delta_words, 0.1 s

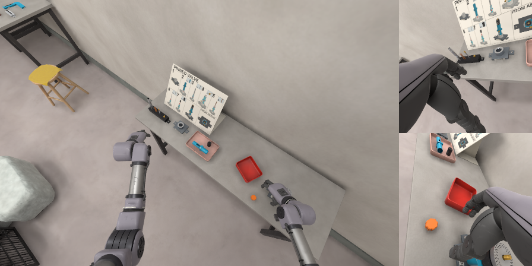R 354 932 114, 0 100 0, -27 0 96, 72, tips 15 3 124, 24 90 125, 5 91 125, -11 40 66, -27 38 59. L -276 817 339, 0 100 0, 4 0 -100, 96, tips 15 12 123, 26 -105 124, 5 -106 125, -16 -106 122, -40 -102 103. Base. Camera 1034, 0 89 45, 100 0 0

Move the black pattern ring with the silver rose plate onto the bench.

R right 28 up 18 away 3 cw 9 open 1t500500500i500500500m500500500r500500500l500501500 L right 0 B500500500
